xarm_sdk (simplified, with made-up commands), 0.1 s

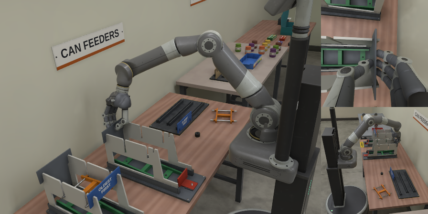R 677 313 1017, 12 34 -93, 99 2 13, 1, tips 0 -14 175, 30 11 178, 0 10 178, -30 10 177. Base. Camera -256 1161 1748, 54 -70 -46, -81 -58 -7
arm.set_servo_cartesian([676.5, 312.7, 1016.7, 171.8, -19.7, 94.2])
arm.set_gripper_position(7)
arm.move_thumb(0.0, -14.0, 175.2)
arm.move_index(30.3, 10.7, 177.7)
arm.move_middle(0.0, 10.4, 177.9)
arm.move_ring(-30.3, 10.3, 177.5)
base.move(0.0, 0.0, 0.0)

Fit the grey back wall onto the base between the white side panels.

arm.set_servo_cartesian([676.4, 312.0, 1028.1, 171.8, -19.6, 94.2])
arm.set_gripper_position(34)
arm.move_thumb(0.0, -16.5, 175.2)
arm.move_index(30.3, 14.2, 177.6)
arm.move_middle(0.0, 13.9, 177.9)
arm.move_ring(-30.3, 13.8, 177.5)
